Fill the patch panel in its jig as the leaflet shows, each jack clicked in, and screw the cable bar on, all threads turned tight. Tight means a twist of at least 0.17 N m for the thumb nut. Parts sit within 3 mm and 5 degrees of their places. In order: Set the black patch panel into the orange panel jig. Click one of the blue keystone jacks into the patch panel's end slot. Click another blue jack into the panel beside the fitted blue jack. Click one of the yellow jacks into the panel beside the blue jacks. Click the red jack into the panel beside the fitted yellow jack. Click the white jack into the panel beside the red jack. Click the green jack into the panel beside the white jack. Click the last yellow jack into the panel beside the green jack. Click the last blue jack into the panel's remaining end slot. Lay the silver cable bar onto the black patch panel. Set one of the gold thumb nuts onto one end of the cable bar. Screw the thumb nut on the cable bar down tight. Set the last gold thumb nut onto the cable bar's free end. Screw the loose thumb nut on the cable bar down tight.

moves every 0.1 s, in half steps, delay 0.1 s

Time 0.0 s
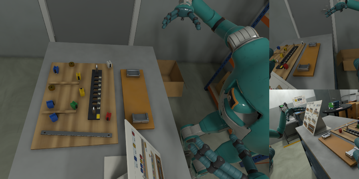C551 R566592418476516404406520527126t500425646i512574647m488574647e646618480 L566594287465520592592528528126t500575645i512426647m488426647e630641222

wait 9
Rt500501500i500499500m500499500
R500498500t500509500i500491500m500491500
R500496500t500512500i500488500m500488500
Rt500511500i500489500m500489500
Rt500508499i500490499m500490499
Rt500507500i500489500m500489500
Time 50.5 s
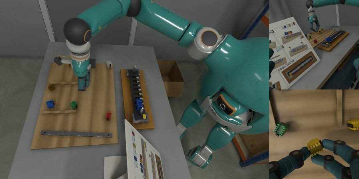C551 R472628350500600500491500600008t500487644i512520647m488502642e508577415 L597594259420520556559528576126t500575645i512426647m488426647e687641242

R599482495504436502500i500479492m500499500
R613494494505426504500
R617500494505422504500
R617500494504422502500
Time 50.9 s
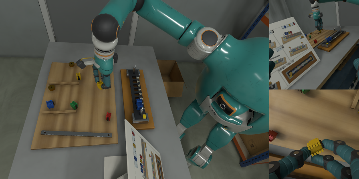C551 R489623350497600502455497589007t500487644i512520647m488502642e511573420 L597594259420520556559528576126t500575645i512426647m488426647e687641242

R614500493502424503500
R610500494502428503500
R589502497501442502500e500494496
R563504498500458500500e500492496
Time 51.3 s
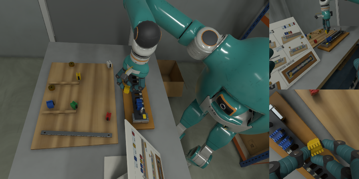C551 R516623348490600501411491544007t500487644i512520647m488501642e513571421 L597594259420520556559528576126t500575645i512426647m488426647e687641242

R536514498499476498500
R512524497
R502528499
R500522500500500500500
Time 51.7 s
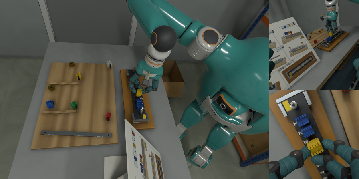C551 R525626348490599499404491525007t500487644i512520647m488501642e512571421 L597594259420520556559528576126t500575645i512426647m488426647e687641242

Rt500512495i500478491
R502502499
hold
hold
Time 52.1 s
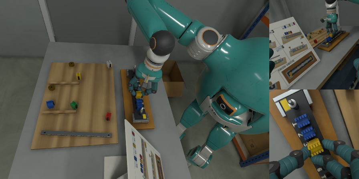C551 R525628348490599499404491525007t500487644i512520647m488501642e512571421 L597594259420520556559528576126t500575645i512426647m488426647e687641242

R500506500497500499500
R501510502
R501510502498502501500
R500508500
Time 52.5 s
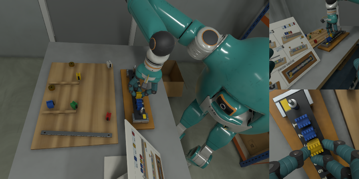C551 R525629348490600498404491525007t500487644i512520647m488501642e513571421 L597594259420520556559528576126t500575645i512426647m488426647e687641242

R500508500
R500506500
R500508500
R500512500
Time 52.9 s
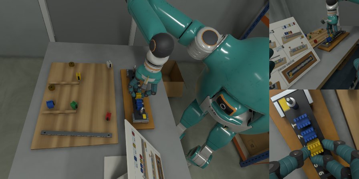C551 R525631348490599498404491526007t500487644i512520647m488501642e512571421 L597594259420520556559528576126t500575645i512426647m488426647e687641242

R500516500
R500518500
R498522501
R497526502t500511496
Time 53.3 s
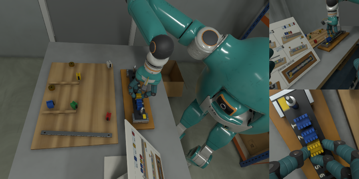C551 R525633348489599497404490526007t500487644i512520647m488501642e512572421 L597594259420520556559528576126t500575645i512426647m488426647e687641242

R497526502
R498526501t500514494i500482495
R497526502501500497500
hold
